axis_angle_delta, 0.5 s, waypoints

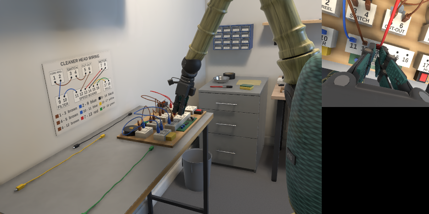R 526 -500 88, 28 -9 -95, -40 -92 -3, 11. Camera 500 701 499, 9 -95 -31, -100 -7 -6

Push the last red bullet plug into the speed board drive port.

position: 0.1 -0.1 -2.1; rotation: -0.96 0.29 0.00 1.9; gripper: 0.0
